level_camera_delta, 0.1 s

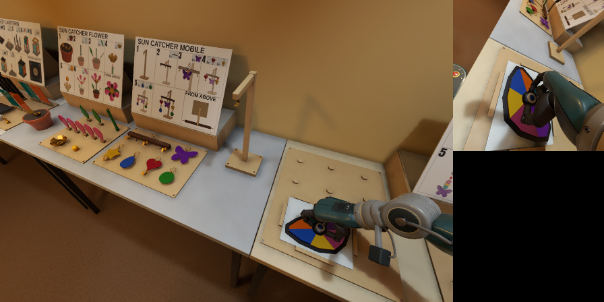R 257 530 223, 0 100 -2, -75 2 66, 18, tips 14 24 106, 18 70 108, 7 45 63, -10 43 56, -22 41 51. Base. Camera 538, 0 70 71, 100 0 0

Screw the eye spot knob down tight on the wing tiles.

R503499503501504499498m500500500r500500500l500500500 B500500500
